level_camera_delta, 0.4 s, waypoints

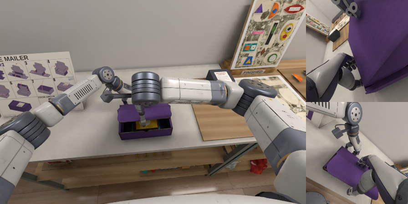R -39 467 310, 3 99 -16, -11 16 98, 84, tips 15 -3 125, 21 97 125, 4 96 126, -12 96 122, -28 97 106. L -104 604 456, -1 100 0, -99 -1 -11, 40, tips 15 -19 125, 21 -74 126, 4 -74 125, -12 -75 122, -27 -77 109. Base. Head -6 52. Camera 1502, 0 79 62, 100 0 0

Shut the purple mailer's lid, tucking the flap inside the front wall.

R502497499500501501499t500500500i500500500m500500499r500500500l500500500 L500500500500500500499t500501499i500500500m500500500r500500500l500500500 B500500500
